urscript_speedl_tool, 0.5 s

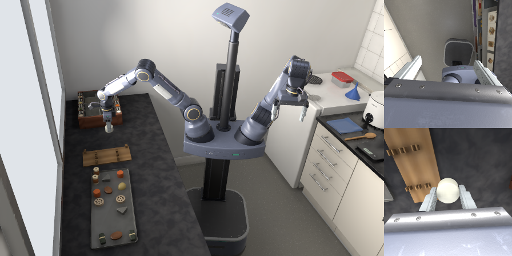R -433 1107 1626, 0 100 0, -21 0 98, 45. L 442 731 1199, 0 100 0, -100 0 2, 110. Base. Camera 1248, 3 56 83, 100 -5 0

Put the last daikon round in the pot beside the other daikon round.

speedl(in_tool([-0.013, 0.281, -0.020, 0.00, 0.00, -0.07]), a=5) # right
rq_move(154) # right
speedl(in_tool([-0.001, 0.001, 0.000, 0.00, 0.00, 0.00]), a=5) # left
rq_move(0) # left
set_base([0.000, 0.000, 0.000])
